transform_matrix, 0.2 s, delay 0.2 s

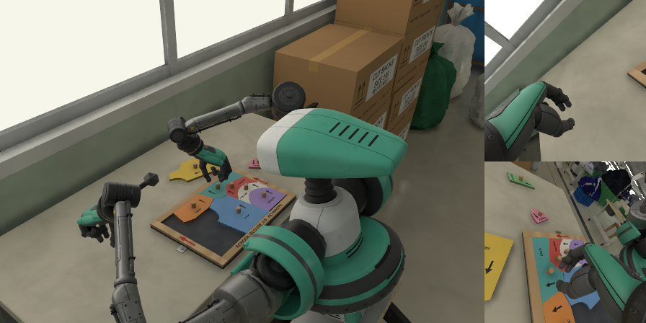R 507 -109 74, -1 -2 -100, -65 -76 2, 22, tips 15 28 125, 24 65 125, 6 66 125, -10 40 66, -22 39 59. L 502 310 131, 0 0 -100, -100 0 0, 22, tips 15 -29 125, 24 -66 126, 6 -66 125, -10 -40 66, -22 -39 60. Base. Camera -221 767 891, 48 -68 -55, -81 -59 1
right matrix: 0.756 -0.654 -0.012 0.507 -0.655 -0.756 -0.017 -0.109 0.002 0.021 -1.000 0.074; gripper: 0.022; thumb: 0.015 0.028 0.125; index: 0.024 0.065 0.125; middle: 0.006 0.066 0.125; ring: -0.010 0.040 0.066; little: -0.022 0.039 0.059
left matrix: -0.003 -1.000 0.000 0.502 -1.000 0.003 0.002 0.310 -0.002 0.000 -1.000 0.131; gripper: 0.022; thumb: 0.015 -0.029 0.125; index: 0.024 -0.066 0.126; middle: 0.006 -0.066 0.125; ring: -0.010 -0.040 0.066; little: -0.022 -0.039 0.060
base: 0.000 0.000 0.000

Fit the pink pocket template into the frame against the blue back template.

right matrix: 0.979 -0.205 -0.008 0.503 -0.205 -0.978 -0.024 -0.166 -0.003 0.025 -1.000 0.075; gripper: 0.023; ring: -0.010 0.040 0.065; little: -0.022 0.040 0.059
left matrix: -0.003 -1.000 0.000 0.502 -1.000 0.003 0.003 0.310 -0.003 0.000 -1.000 0.131; little: -0.021 -0.039 0.059
